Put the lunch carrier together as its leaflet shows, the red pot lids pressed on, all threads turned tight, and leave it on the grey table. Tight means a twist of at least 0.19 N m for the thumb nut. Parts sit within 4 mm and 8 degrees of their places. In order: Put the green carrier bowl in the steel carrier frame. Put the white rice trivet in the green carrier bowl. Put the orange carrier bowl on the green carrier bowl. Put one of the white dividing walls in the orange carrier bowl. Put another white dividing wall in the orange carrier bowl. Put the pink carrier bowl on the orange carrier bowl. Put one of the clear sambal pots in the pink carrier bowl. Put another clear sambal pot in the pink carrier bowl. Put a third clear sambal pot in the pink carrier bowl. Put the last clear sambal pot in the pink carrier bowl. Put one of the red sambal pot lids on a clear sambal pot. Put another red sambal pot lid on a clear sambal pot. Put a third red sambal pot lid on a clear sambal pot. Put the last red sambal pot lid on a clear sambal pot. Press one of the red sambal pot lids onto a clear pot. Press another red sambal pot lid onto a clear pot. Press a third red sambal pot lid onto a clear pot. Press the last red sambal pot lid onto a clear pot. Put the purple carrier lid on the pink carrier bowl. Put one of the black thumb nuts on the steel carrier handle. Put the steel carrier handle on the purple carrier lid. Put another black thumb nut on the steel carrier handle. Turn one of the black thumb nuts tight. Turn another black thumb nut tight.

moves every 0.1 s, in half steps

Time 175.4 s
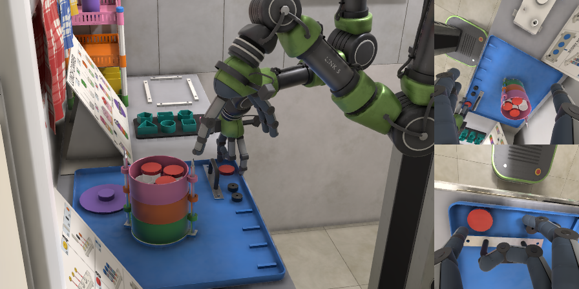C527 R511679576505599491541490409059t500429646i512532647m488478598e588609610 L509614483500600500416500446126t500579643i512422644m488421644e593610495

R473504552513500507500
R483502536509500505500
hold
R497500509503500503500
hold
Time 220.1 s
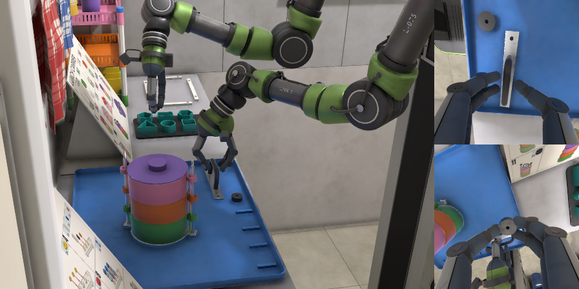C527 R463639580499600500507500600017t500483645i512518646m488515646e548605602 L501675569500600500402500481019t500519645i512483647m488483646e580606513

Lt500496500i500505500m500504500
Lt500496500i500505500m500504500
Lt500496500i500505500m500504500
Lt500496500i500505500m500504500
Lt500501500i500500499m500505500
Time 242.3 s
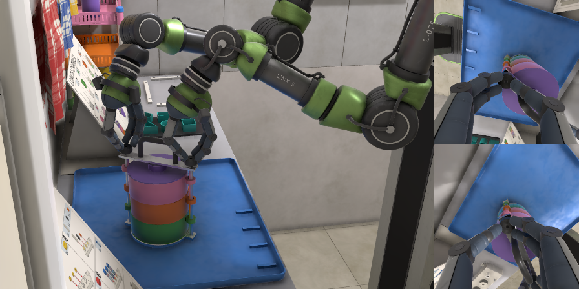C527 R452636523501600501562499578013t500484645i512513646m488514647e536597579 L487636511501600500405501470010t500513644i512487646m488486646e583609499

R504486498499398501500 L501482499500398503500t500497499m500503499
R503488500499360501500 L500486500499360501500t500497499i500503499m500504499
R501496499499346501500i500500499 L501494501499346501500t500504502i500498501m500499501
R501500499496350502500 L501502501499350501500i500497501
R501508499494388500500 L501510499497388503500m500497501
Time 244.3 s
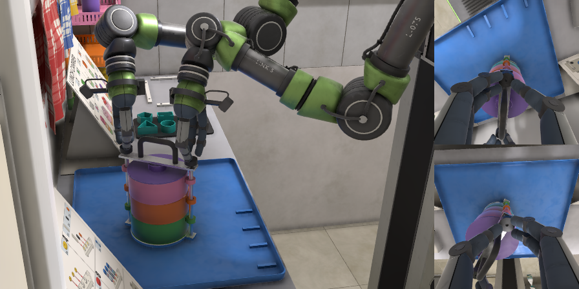C527 R453635523500600501469499595012t500485645i512515647m488514647e525589577 L488635511500600501473501404012t500515645i512486647m488486647e572606503

R501514499499522499500 L503516500500520500500
R501510499500586500500 L501510501500586500500
R500508500500630500500 L501508501500632500500
R500506500500650500500 L500506500500652500500
R500504500500658500500 L499504501500660500500
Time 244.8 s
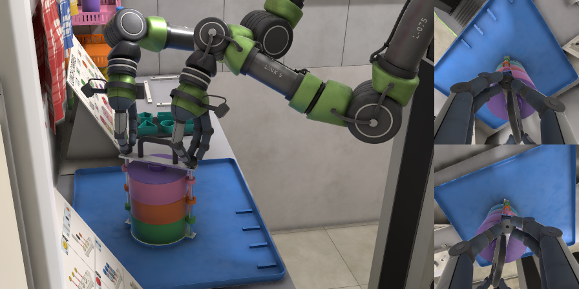C527 R452637523501600501514499599012t500485645i512514647m488515647e530593579 L488637511501600500433501426013t500516645i512486647m488486647e578607501

R500500500499652501500 L499500501500652503500
R500492500497614503500 L499492501502614504500
R501486499499568504500i500500499 L500486503t500499501
R501486499 L500486503502530504500
L500488503t500499500
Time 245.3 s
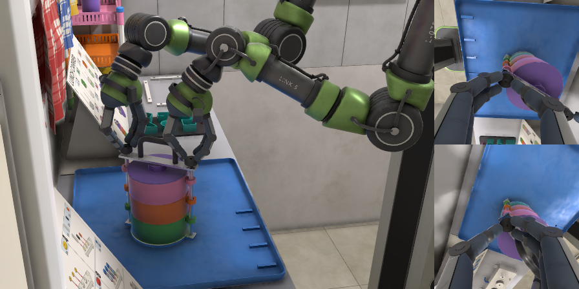C527 R452635523501600500575499567012t500485645i512515646m488514647e537597579 L487635511501600500401501486012t500515646i512485647m488486647e584609498

Ri500499500
R501496501
Lt500501500
hold
R501498501500492500500 L501498501500492500500
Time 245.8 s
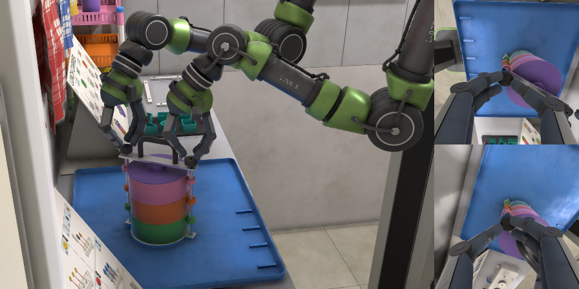C527 R452635523500600500576500566012t500485645i512514646m488514647e537597579 L487635511500600500401500488013t500515646i512485647m488486647e585609498

R501496501500452500500 L503498500499452499500
R503496500499406501500 L503496497499406499500
R503496500499368501500 L501496499500368500500
R503498500497350500500 L501498499499350501500
R500498500497344500500 L500500500499344501500
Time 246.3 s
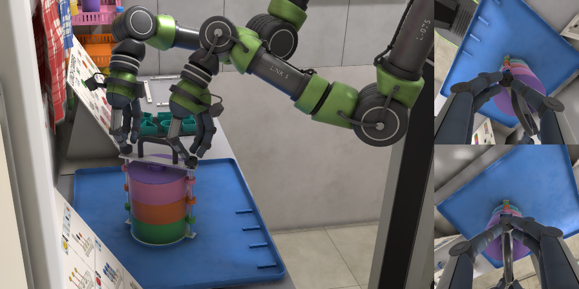C527 R453635523500600501516499599012t500485645i512514646m488514647e532595579 L488635510501600501431501427013t500515646i512485647m488486647e579608500

R501502499497350500500 L500504500497348503500
R503508497496388502500 L501510499496388502500
R503516497497442500500 L501516499497442500500
R503514500497520500500 L503514500499522499500
R503512500499586499500 L501510501500586500500
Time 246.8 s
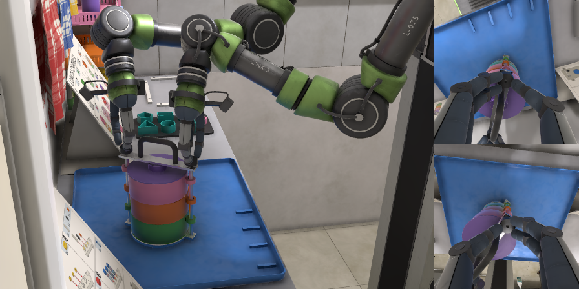C527 R452636523499600500468500595011t500485645i512514646m488513646e524588577 L487636510500600500473500404012t500516646i512486646m488486646e571605504

R501512501499632499500 L501510501500632500500
R501510499499652499500 L500508500500652500500
R501508499499658499500m500502502 L501504499500658500500t500499500
R501502496499644501500m500503502 L500500500500644503500
R501494496497566503500m500503503 L501492499500566503500m500498501
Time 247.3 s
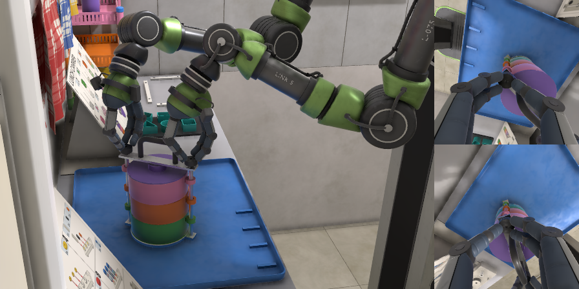C527 R452636523502600501559498581011t500485645i512514646m488512645e535596579 L488636511501600500406501466013t500516646i512486647m488487646e582608499

R501488496497474503500m500504503 L501484499500474503500t500498499
R503488497497398503500 L501484499500398503500
R503490500497360503500 L501488499499360501500
R501494501497346503500m500500499 L501496501499346501500t500500501m500501500
R503500500496350502500m500499499 L501502501497350503500t500501501
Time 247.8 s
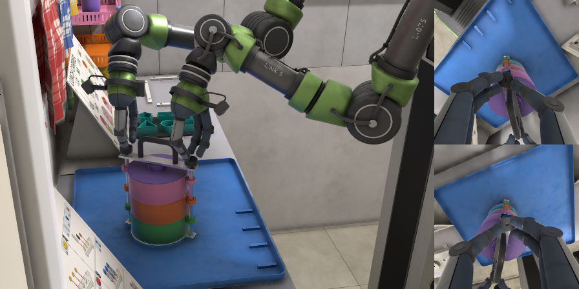C527 R453635523500600501495499600012t500485645i512514646m488515647e530593579 L488635510501600501449501414012t500515645i512486647m488486647e577607502

R503508497496390502500 L500510500497390503500
R503514497497444500500 L501516499497444500500
R501514499499522499500 L501514499499522499500
R503512500500586500500 L503510500500586500500
R501512501501630499500i500501501 L501508501500630500500m500499500
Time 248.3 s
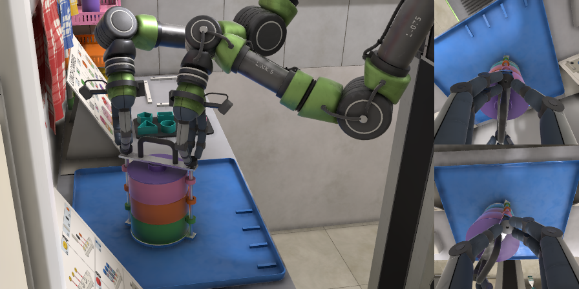C527 R452636523499600500476500597011t500485645i512512645m488515647e525590578 L487636511500600500466500406012t500515646i512486647m488487647e573606503

R503510500499650499500 L501506501500650500500m500499500
R504506498499658499500i500504503m500499500 L501504501500658500500
R504502498497646500500 L500500500500646503500t500499499
R503494497496566502500i500505503m500499499 L501492499500566503500
R504486496496474502500i500506503 L501484499500474503500
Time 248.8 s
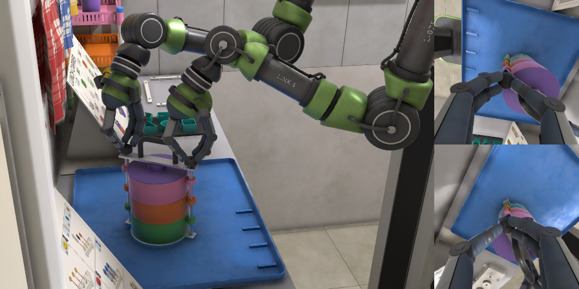C527 R452636523501600500561499579011t500485645i512512646m488514647e536597579 L488636511501600500405501469013t500516645i512486647m488486646e583609499

R503486497499398501500i500506503 L501484499500398503500i500501500m500499500
R503490500499362501500i500505502 L500486500499360501500
R500496500497346503500i500499500m500501501 L501494501499346501500
R503502500496350502500i500498499 L500500500497350503500t500500501m500501500
R503508497496388502500 L501510499497388503500
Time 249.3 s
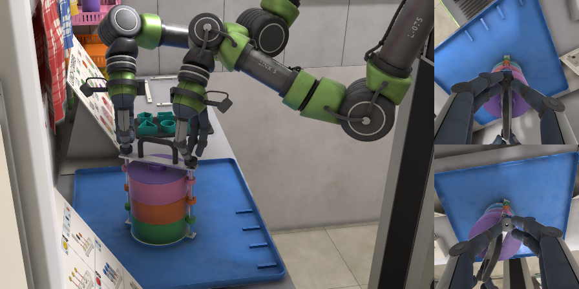C527 R453635523500600501476499597013t500485645i512515647m488515647e527591578 L488635510500600501466501406012t500515645i512486647m488486646e574606503

R503514497497442500500 L501516499497444500500
R501514499499520499500i500499499 L503516500499522499500
R500508500500586500500 L501514501500586500500i500499500
R501508501501632499500 L501512501500630500500i500498501
R500506500500652500500m500499500 L501510499500652500500i500497502
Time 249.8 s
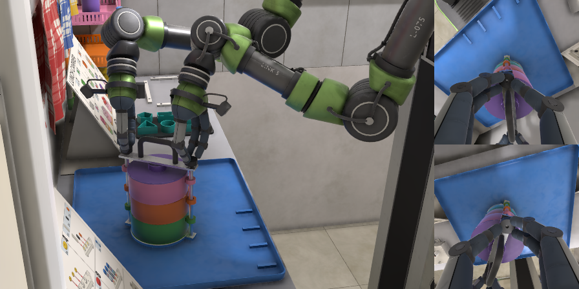C527 R452636523500600501504499600013t500485645i512514646m488514647e528592578 L488636511501600501441501419011t500515646i512488644m488486646e575607502

R500504500499658499500 L500508497500660500500
R500500500497644500500 L500502497500646503500t500500499i500496503
R501492499497566503500 L500494497499566504500i500495503
R501484499497474503500 L500488497499472504500i500495503
R501484499499398504500m500499499 L501486499499398504500i500495503
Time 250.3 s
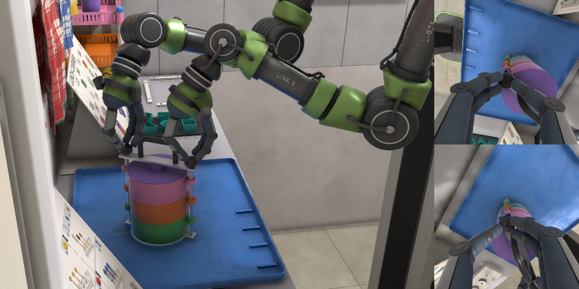C527 R453636523501600500558499582012t500485645i512514646m488514647e536597579 L488636510501600500406501465012t500515645i512486647m488486646e583609499

R501486499499360501500 L500488500500360503500i500498501
R503494500499346501500m500501500 L501494501499348501500i500501499
R503500500497350500500 L501502501497350503500i500502499
R501508499496390502500 L503510500496390502500
R503516497497444500500 L501516499497442500500
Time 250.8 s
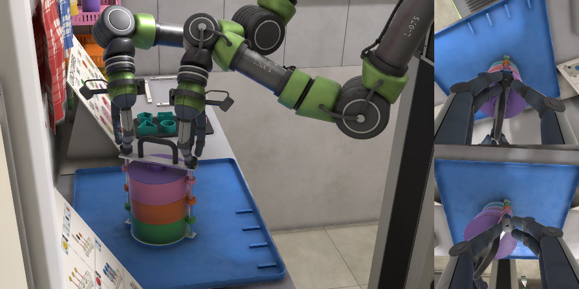C527 R452636523500600500464500593012t500485645i512514646m488514647e525589577 L488636510500600500478500403013t500515645i512485647m488486647e572606503

R501514499497522500500 L501514499500520500500
R503510500500586500500 L501510501500586500500
R501508501500630500500m500499500 L501510501500632500500m500499500
R500506500500650500500 L501508501500652500500t500500501
R500502500499658499500 L500504500500658500500t500499501
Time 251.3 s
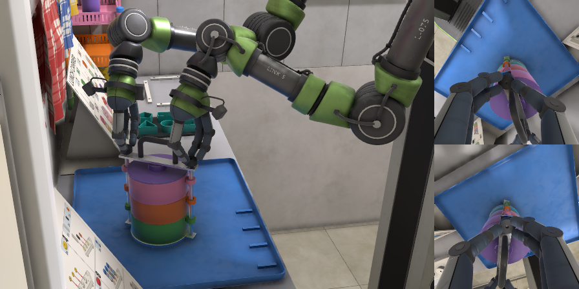C527 R452637523500600501524499597012t500485645i512514646m488515647e531594579 L488637511502600500426501433013t500516645i512485647m488486646e578607501

R500498500497644500500m500499500 L500498500500644503500i500501500m500499501
R501490499497566503500i500500501 L500490500500566503500
R501484499497474503500 L500484500500474503500t500499500
R503484500499398501500 L501484501500398503500
R501486501499360501500 L501488501500362503500
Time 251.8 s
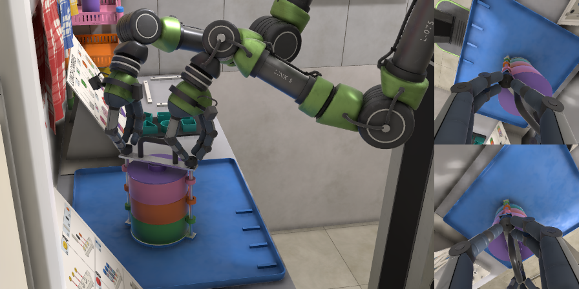C527 R453635523501600501536499593012t500485645i512514647m488514647e534596580 L488635510501600500418501443012t500515646i512486647m488485647e581608499

R501494499499346501500 L501494501497348503500m500501500
R501498499496364502500 L500498500497364503500
R503500497496410502500i500500499 L500500500499408501500
R503498497497454500500 L501500499
R503498500
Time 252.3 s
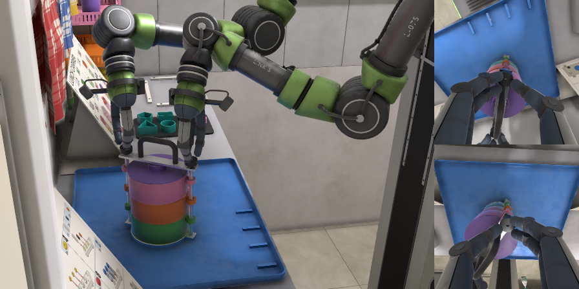C527 R452635523500600499467500594012t500485645i512514646m488514647e525589578 L488635510500600500475500403012t500515646i512486647m488486647e571606503

hold
hold
hold
R501500501500490500500 L500500500500490500500
R501502501500482500500 L500502500499482501500
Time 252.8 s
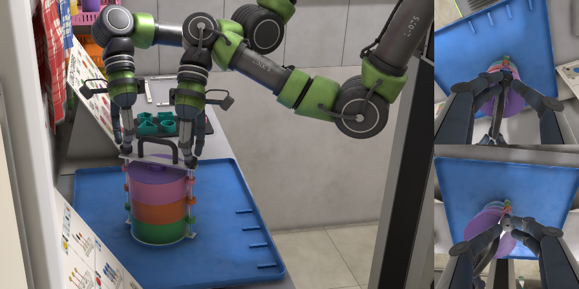C527 R453635523500600499464500593012t500485645i512514646m488514647e524589577 L488635510500600500478500403012t500515646i512486647m488486647e571605504

R501510501501482501500 L500510500499482501500
R501516501501496501500 L503516500500496500500
R503516500501542501500 L501516501500542500500
R501514499500592500500 L501514501500592500500i500499501
R501514499499632499500m500501501 L501512499500632500500
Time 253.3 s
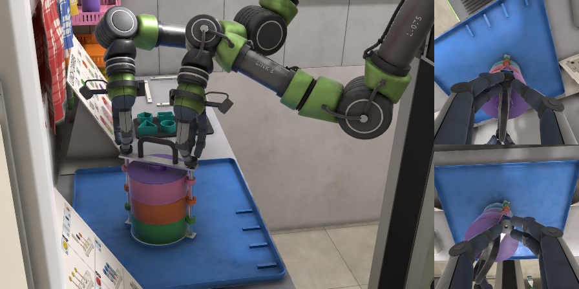C527 R452636523499600501484499599011t500485645i512514646m488512645e525590578 L488636511500600501458501409011t500515646i512488645m488486647e572606503

R501512499499650499500m500502502 L500512497500652500500
R503508497497658500500 L500508497499658501500i500496503
R501504496499652501500m500503502 L500504497499652501500
R500498497497612503500 L500498497499612504500i500495503
R500490494497566503500t500499500m500503502 L500492497i500495503
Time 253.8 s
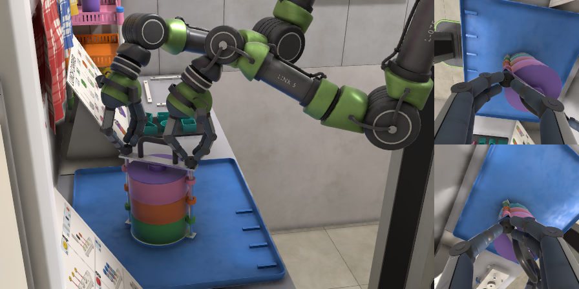C527 R452636523501600501570499571012t500485645i512514646m488514646e536597579 L487636511501600500402501481011t500515646i512487646m488486647e583609498

R501490496m500503502 L500490497
R503492497 L501492499500510503500i500496502
Rm500499500 Li500498501
Li500501499
Rt500501500m500498499 Li500503499
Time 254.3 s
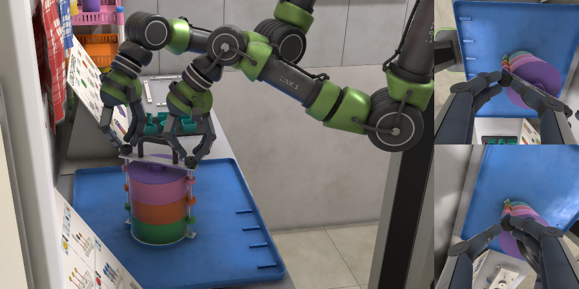C527 R452635523500600500575500566013t500484645i512514646m488515647e537597579 L487635511500600500401500488013t500515646i512484648m488486647e585609498

Li500502499
hold
Li500501499
L500500500
R501498501
R501498501
hold
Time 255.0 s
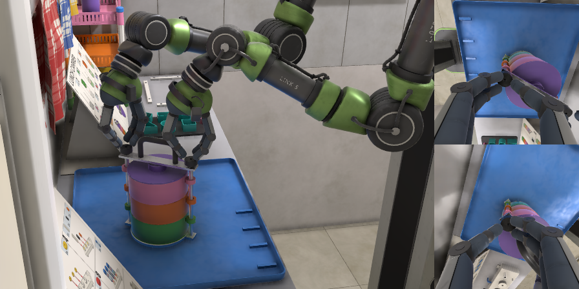C527 R452635523500600500576500566012t500485645i512514646m488514647e537597579 L487635511500600500401500488011t500515646i512486646m488486647e585609498

hold
R503498500500452500500 L501498501500452500500
R506496500500404500500 L504496501501404499500
R506496500500364500500 L503496503500364500500
R504498498497348500500 L501498501500350500500
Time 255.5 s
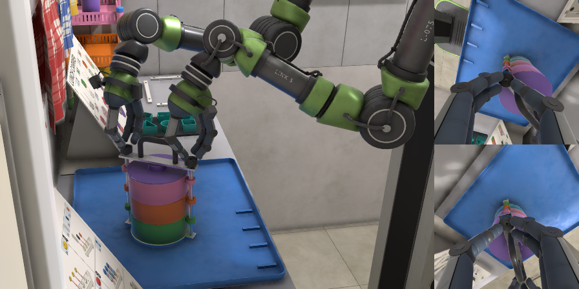C527 R453635523501600501546498589012t500485645i512514646m488514647e534596579 L488635510501600501412501452011t500515646i512486646m488486647e582608499

R501500499497344500500 L501500501497344500500
R501504499497350500500 L500504500497350500500
R503510497497388500500 L501510499496388502500
R503514497497442500500 L501516499497442500500
R503514500497520500500 L503514500499520501500
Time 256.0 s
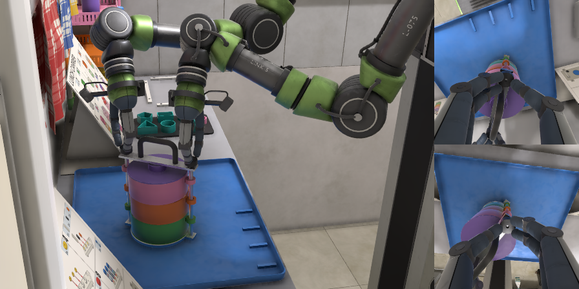C527 R452636523500600500461500592012t500485645i512514646m488514646e524588577 L487636511500600500481500402011t500515646i512487645m488486647e570605504

R501510501499586499500 L501514501500586500500i500499501
R501510501499630499500t500499500 L501512501500632500500
R500508500500652500500 L501510499500652500500
R499504499499660501500 L501508499500660500500i500497503
R499498499499646501500 L499504499499646501500
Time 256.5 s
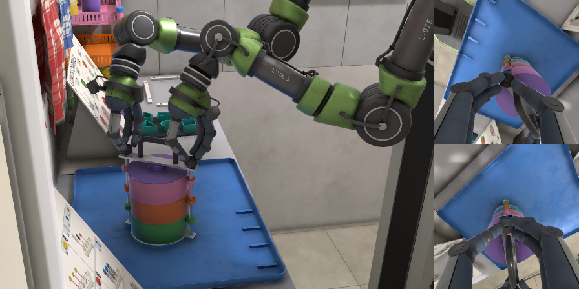C527 R453637523501600501544499590013t500485645i512514646m488514647e533595579 L488636511502600501413502451011t500515646i512488645m488486647e580608500

R499490499497566503500t500501500i500499500m500498500 L500496497499566504500i500496504
R499484499497472503500t500505499i500497499m500496499 L500488497499472504500
R500484500499398501500t500505498i500496499m500496498 L500488497500398503500i500496503
R500486500499360501500t500503499i500497499m500497499 L501492499499360501500i500496502
R501492499499346501500t500497502i500501501m500502501 L501496501499348501500i500500499
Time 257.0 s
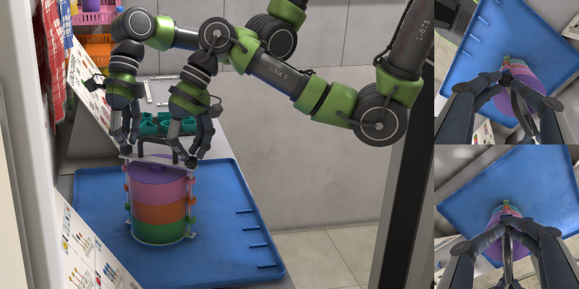C527 R452635523501600501516499599005t500489644i512511645m488511645e532595579 L488635510501600501431502427013t500515646i512484649m488486647e579608501

R503500497496350502500t500496502m500503501 L501502501497350503500
R503508497496388502500 L503508500497388503500i500502498
R503516497497444500500 L503516500497442503500
R503514500500522500500i500501500 L503514500499522501500
R503514500500586500500m500501501 L501510501500586500500
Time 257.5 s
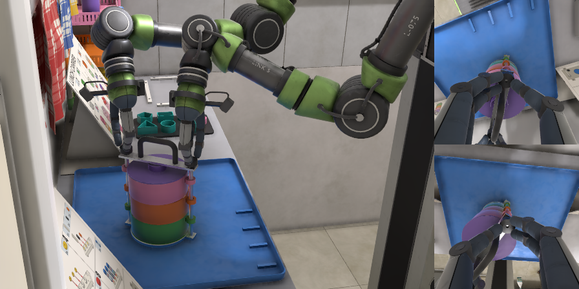C527 R452636523500600500469500595011t500485646i512514647m488513645e524588577 L488636511500600500473500404012t500515646i512486646m488486647e571605504

R501512501500630500500 L500510500501632499500
R501512499499652499500m500502502 L499508501500652500500
R501508499497658500500 L499504501500660500500
R501504499496646502500m500503503 L499500501500644503500
R501496499497566503500 L499492501500566503500t500501500m500500499
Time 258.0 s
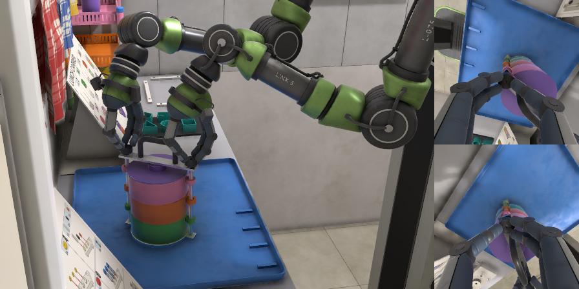C527 R452636523501600501559498580011t500485646i512514647m488512645e535596579 L488637511502600500406501466012t500515645i512486646m488486647e582608499

R503488497497474503500m500504504 L500484500500474503500
R503488497497398503500m500504503 L500484500500398503500
R503490500499360501500m500504502 L500488500499360501500
R500494500497346503500m500500499 L501494501499346501500t500499500
R501500499496350502500m500498498 L501500501497350503500
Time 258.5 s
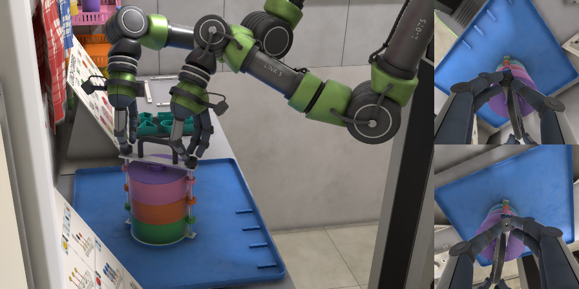C527 R452635523500600502495498600013t500485646i512514647m488515648e530593579 L488635511501600501448501414012t500515645i512486646m488486646e576607502

R503508497496388502500 L503510500497388503500
R503514497497444500500 L501516499499444501500
R503514500499522499500 L501516499500522500500
R501510501500586500500 L501510501500586500500
R501508501500630500500 L501510501500630500500
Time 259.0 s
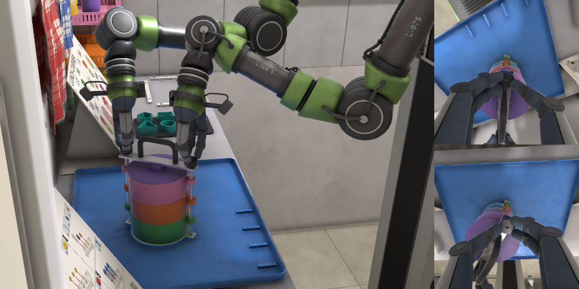C527 R452637523500600500484500599012t500485646i512514647m488514647e526590578 L487637511500600500458500409012t500515645i512486646m488486646e573606503

R500508500500650500500 L501508501500652500500m500500501
R500504500497658500500 L500506500500658500500
R500500500497646500500 L500500500499646501500
R501492499497566503500 L500492500500566503500t500500501i500500501
R501484499499474501500 L500484500500474503500i500500501
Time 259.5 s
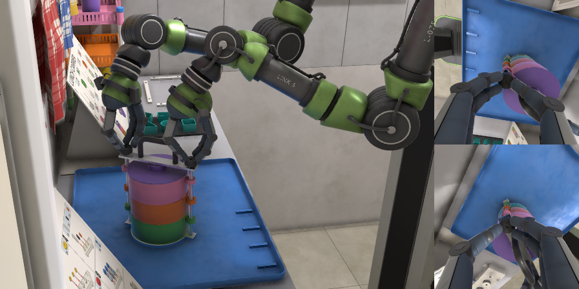C527 R452636523501600500561499579013t500485646i512514647m488514647e536597579 L488636511501600500405501469012t500515646i512486647m488486647e583609499

R501484499499398501500 L500484500500398503500
R500488500499360501500 L501488501499360501500
R500494500499346501500 L501496501497346503500
R503500500496350502500 L501502501497350503500t500500499i500500499
R503508497496390502500 L501510499497388503500
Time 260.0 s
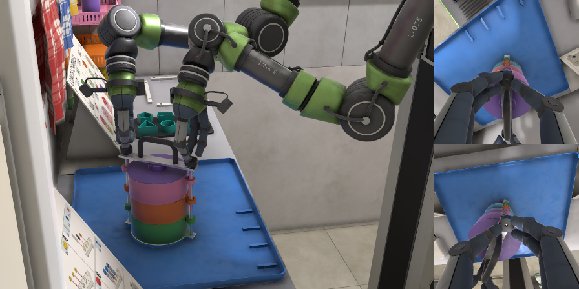C527 R452635523500600501476499597012t500485646i512514647m488514647e527591578 L488635511500600501466501406012t500515646i512486647m488486647e574606503

R503516497497444500500 L501516499499444501500
R501516499499520499500 L501514499500522500500
R503510500500586500500 L501510501500586500500
R501508501500630500500 L501508501500630500500t500500501
R501506501500652500500 L501508501500652500500i500500501
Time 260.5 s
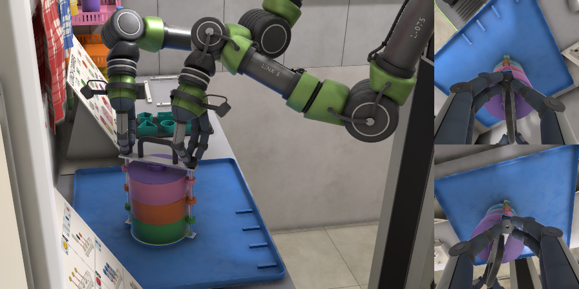C527 R452637523500600501504499600013t500485645i512514647m488515647e528592578 L488637511500600500441501419012t500515645i512486646m488486647e575607502

R500504500499658501500 L501504501500658500500t500500501m500499500
R499500499499646501500 L500500500499646501500
R499490499497566503500 L500492500500566503500
R501484499497474503500m500498500 L500486500500474503500i500501500
R503484500499398501500 L501486501500398503500
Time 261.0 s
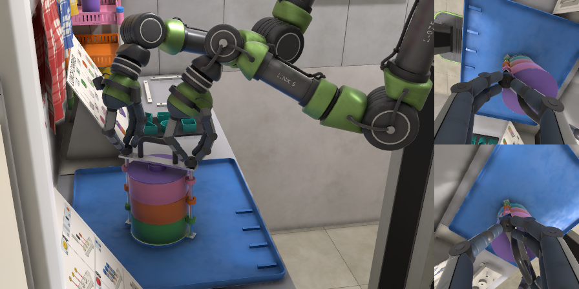C527 R452636523501600501552499585013t500485646i512515647m488514647e536597579 L488636510501600500409501459012t500515646i512486647m488486647e583609499

R501488501499360501500m500499500 L501488501499360501500
R501494501499346501500m500501500 L501494501499346501500
R501500499496350502500m500501500 L500500500499350501500
R503508497496388502500 L501510499499388501500
R503514497497442500500 L501516499499444501500
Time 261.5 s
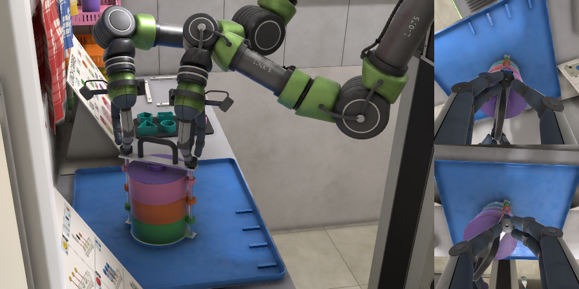C527 R452636523499600500464500593012t500485646i512514647m488514646e525589577 L488636511500600501478501403012t500515646i512486647m488486647e572606503

R501514499499520499500 L503516500499522501500
R500514500500586500500 L501510501500586500500
R500514500500632500500 L501510501499630499500
R503512500500652500500 L499508501500650500500
R501508499497660500500m500502502 L500506503500658500500
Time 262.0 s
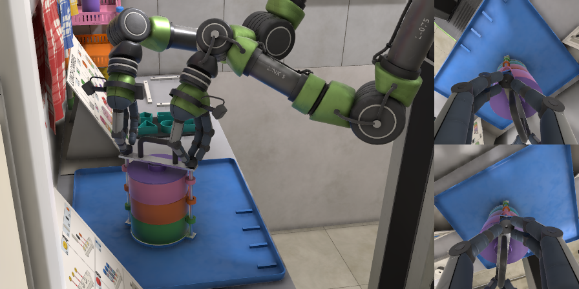C527 R452636523500600502524498597012t500485646i512514647m488513645e530593579 L488637511501600500426501433012t500515646i512486647m488486647e578607501

R501504499496652502500 L499502501501654501500i500500499
R500496497494614503500m500503503 L499494501500614503500
R500490497 L499488501500568503500
R500490497499530504500 L501488501
L501490501
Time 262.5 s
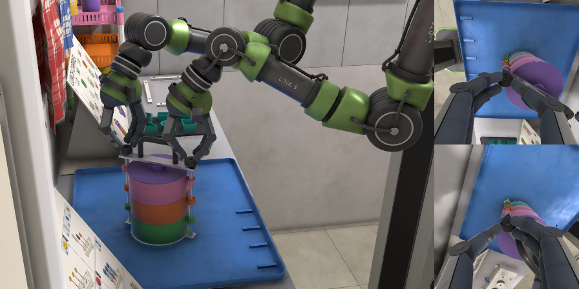C527 R452635523501600500575500566013t500485646i512514647m488515648e537597579 L487635511501600499401501487012t500515646i512486646m488486647e584609498

hold
Rm500499499
Li500500501
hold
R501498501500492500500 L500498500501492501500
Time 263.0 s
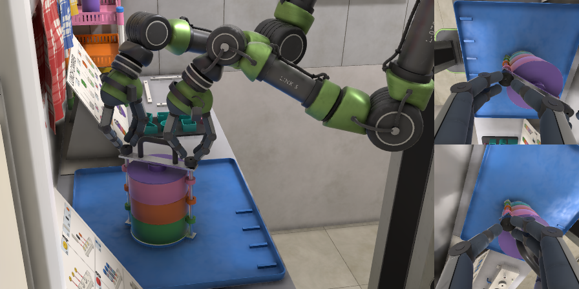C527 R452635523500600500575500566013t500485646i512514647m488514647e538597579 L487635511500600500401500488012t500515646i512486647m488486647e585609498

R503498500500452500500 L500496500501452501500
R504496498499406499500 L501496499501406501500
R504496498499368499500 L501496499500368500500
R504496498497350500500 L501498499500350500500
R503498500496344502500 L500498500499344501500
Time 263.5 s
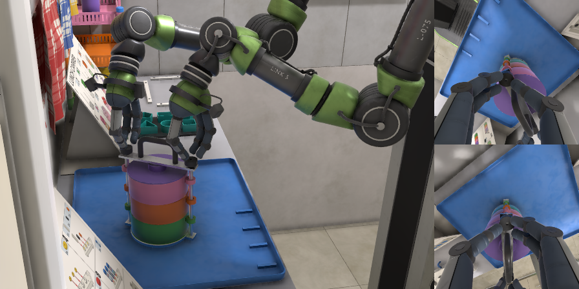C527 R453635523501600501516499599013t500485646i512514647m488514647e532595579 L488635510501600501431502427012t500515646i512486647m488486647e579608500

R501502499496350502500 L500502500499350501500
R501510499496388502500 L501510499497388500500
R503516497497442500500 L501516499497442500500
R503516500499520499500 L503516500497520500500
R503510500500586500500 L501514501500586500500
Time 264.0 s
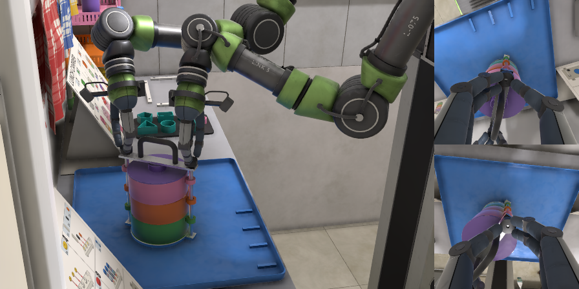C527 R452636523500600499463500593013t500485646i512514647m488515647e524588577 L487636511500600500478500402012t500515646i512486646m488486647e571605504

R501508501501632499500m500499500 L503512500500632500500
R500508500500652500500 L501512499499652501500
R500504500499660499500 L500508497499660501500i500498502
R499500499499646501500 L500504497499644504500t500500499
R500492497497566503500 L498496496499566504500i500497502
